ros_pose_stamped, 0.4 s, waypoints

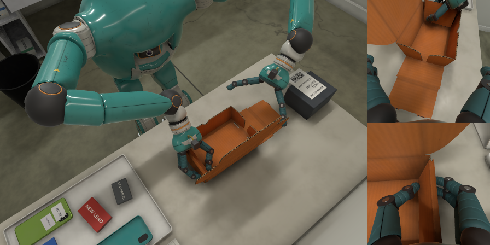R 595 -105 30, 70 -3 -72, 0 -100 4, 25, tips 0 -26 144, 12 16 144, -12 16 145. L 534 140 88, 18 -75 -63, -97 -26 3, 126, tips 0 102 126, 12 -101 129, -12 -102 129. Base. Camera 820 -270 794, -45 24 -86, 55 84 -5
right_pose: {position: {x: 0.5949, y: -0.1053, z: 0.0299}, orientation: {x: 0.926, y: 0.006, z: 0.376, w: 0.018}}
right_gripper: {position: 0.0250}
right_thumb: {thumb_x: 0.0000, thumb_y: -0.0261, thumb_z: 0.1443}
right_index: {index_x: 0.0115, index_y: 0.0162, index_z: 0.1444}
right_middle: {middle_x: -0.0115, middle_y: 0.0158, middle_z: 0.1446}
left_pose: {position: {x: 0.5341, y: 0.1397, z: 0.0885}, orientation: {x: 0.721, y: -0.546, z: 0.331, w: 0.271}}
left_gripper: {position: 0.1261}
left_thumb: {thumb_x: 0.0000, thumb_y: 0.1021, thumb_z: 0.1256}
left_index: {index_x: 0.0115, index_y: -0.1012, index_z: 0.1293}
left_middle: {middle_x: -0.0115, middle_y: -0.1023, middle_z: 0.1289}
base: {forward: 0.0000, left: 0.0000, turn_left: 0.000}

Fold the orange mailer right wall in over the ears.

right_pose: {position: {x: 0.5951, y: -0.1053, z: 0.0295}, orientation: {x: 0.926, y: 0.006, z: 0.376, w: 0.018}}
right_gripper: {position: 0.0222}
right_thumb: {thumb_x: 0.0000, thumb_y: -0.0245, thumb_z: 0.1443}
right_index: {index_x: 0.0115, index_y: 0.0148, index_z: 0.1439}
right_middle: {middle_x: -0.0115, middle_y: 0.0144, middle_z: 0.1441}
left_pose: {position: {x: 0.5450, y: 0.1153, z: 0.0421}, orientation: {x: 0.629, y: -0.597, z: 0.369, w: 0.335}}
left_thumb: {thumb_x: 0.0000, thumb_y: 0.1014, thumb_z: 0.1262}
left_index: {index_x: 0.0115, index_y: -0.1023, index_z: 0.1283}
left_middle: {middle_x: -0.0115, middle_y: -0.1020, middle_z: 0.1291}
